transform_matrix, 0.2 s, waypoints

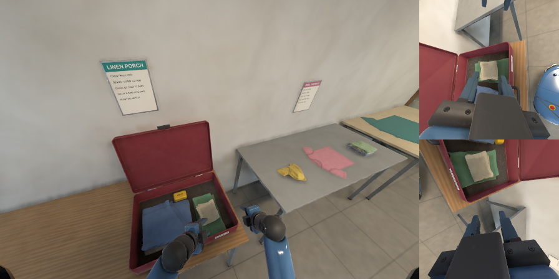R 428 -172 319, 57 18 -80, 76 24 60, 45. L 370 20 317, 61 -39 -69, -78 -17 -60, 45. Base. Head 0 38. Camera 113 -2 1016, 79 0 -61, 0 -100 0
right matrix: -0.302 0.763 0.572 0.428 0.953 0.242 0.181 -0.172 0.000 0.600 -0.800 0.319; gripper: 0.045
left matrix: -0.117 -0.781 0.613 0.370 -0.905 -0.171 -0.390 0.020 0.409 -0.600 -0.687 0.317; gripper: 0.045
base: 0.000 0.000 0.000
head: 0.002 0.662

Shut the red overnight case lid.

right matrix: -0.302 0.764 0.570 0.431 0.953 0.243 0.180 -0.173 -0.001 0.598 -0.802 0.318
left matrix: -0.120 -0.784 0.608 0.381 -0.904 -0.167 -0.394 0.027 0.410 -0.597 -0.689 0.326; gripper: 0.048
head: -0.001 0.662
